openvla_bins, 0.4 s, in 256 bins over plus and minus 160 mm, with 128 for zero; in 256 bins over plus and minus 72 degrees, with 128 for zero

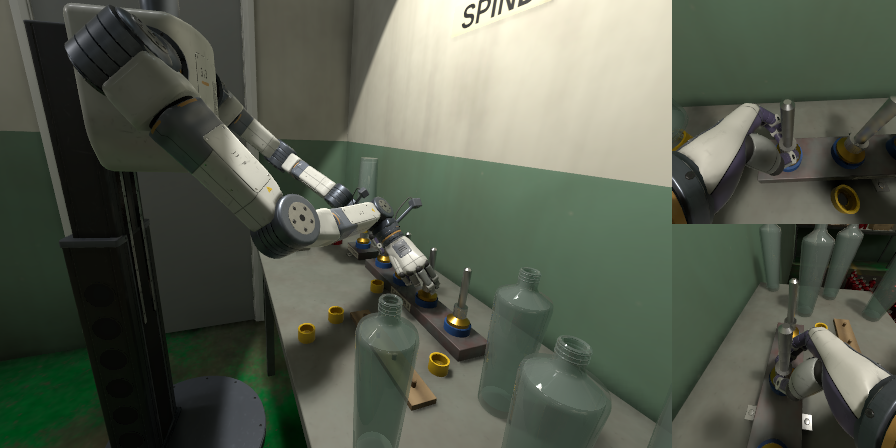R 236 151 766, 52 78 34, 17 30 -94, 18, tips 13 30 123, 24 60 125, 7 65 126, -10 43 56, -22 42 51. L 157 81 974, 28 94 -19, -82 14 -55, 19, tips 21 -29 124, 24 -62 126, 6 -63 124, -10 -43 56, -22 -42 51. Base. Camera 1166, 4 -95 -30

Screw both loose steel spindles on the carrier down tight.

126 129 125 128 122 126 73 122 107 133 130 142 131 129 146 133 128 127 129 128 128 128 130 128 129 129 123 126 76 133 150 134 129 111 131 128 115 131 128 129 129 128 128 128 128 128 128
